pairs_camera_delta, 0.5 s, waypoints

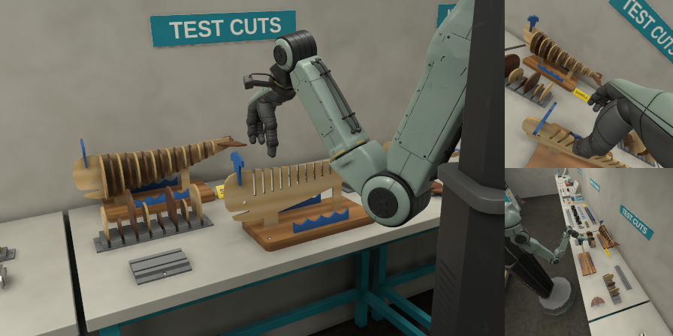R 28 -59 1060, 1 93 36, -35 -34 88, 83, tips 20 6 149, 27 112 150, 5 105 150, -16 106 146. Base. Camera 1307, -5 -95 -31

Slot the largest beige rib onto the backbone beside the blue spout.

position x=+146 y=-37 z=+132 rotation rx=-0.5 ry=-0.9 rz=+1.6 grip=+32 thumb thumb_x=+0 thumb_y=-19 thumb_z=-1 index index_x=+0 index_y=+13 index_z=-1 middle middle_x=+0 middle_y=+21 middle_z=+0 ring ring_x=+0 ring_y=+21 ring_z=+0 | base forward=+0 left=+0 turn_left=+0.0
